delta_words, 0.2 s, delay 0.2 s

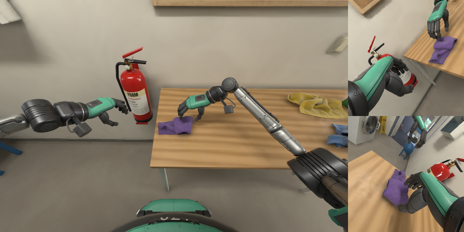R 74 425 359, -16 99 2, -99 -16 5, 60, tips 15 9 125, 21 84 125, 4 84 126, -12 85 121, -28 87 109. L -223 366 311, 15 96 25, -48 29 -83, 44, tips 15 -18 124, 21 -77 125, 4 -76 125, -12 -77 121, -27 -78 109. Base. Head 0 43. Camera 1317, 0 75 66, 100 0 0

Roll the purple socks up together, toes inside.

R right 6 down 37 near 2 tipleft 4 close 5t500502500i500498500m500498500r500498500l501498500 L right 0 open 1t500500501m500500500r500500500l500500500 B500500500
